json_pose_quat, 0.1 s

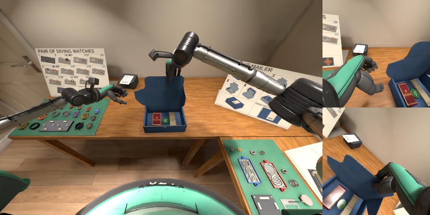R 544 -42 1131, 2 1 -100, 98 17 2, 0, tips 16 40 124, 21 53 126, 5 52 125, -12 49 122, -27 48 109. L 506 197 1048, 12 -68 -73, -99 -12 -5, 51, tips 15 -14 124, 21 -80 125, 4 -79 125, -12 -79 122, -28 -81 109. Base. Head 0 48. Camera 85 0 1450, 66 0 -75, 0 -100 0
{"right": {"position": [0.544, -0.042, 1.131], "rotation": [0.002, 0.643, 0.766, 0.011], "gripper": 0.000, "thumb": [0.016, 0.040, 0.124], "index": [0.021, 0.053, 0.126], "middle": [0.005, 0.052, 0.125], "ring": [-0.012, 0.049, 0.122], "little": [-0.027, 0.048, 0.109]}, "left": {"position": [0.506, 0.197, 1.048], "rotation": [0.228, 0.689, -0.622, 0.292], "gripper": 0.051, "thumb": [0.015, -0.014, 0.124], "index": [0.021, -0.080, 0.125], "middle": [0.004, -0.079, 0.125], "ring": [-0.012, -0.079, 0.122], "little": [-0.028, -0.081, 0.109]}, "base": [0.000, 0.000, 0.000], "head": [0.001, 0.838]}

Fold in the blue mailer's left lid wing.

{"right": {"position": [0.548, -0.042, 1.120], "rotation": [0.001, 0.644, 0.765, 0.010], "thumb": [0.019, 0.070, 0.110], "index": [0.019, 0.035, 0.117], "middle": [0.005, 0.044, 0.121], "ring": [-0.012, 0.046, 0.120]}, "left": {"thumb": [0.015, -0.013, 0.124], "ring": [-0.012, -0.080, 0.122]}}
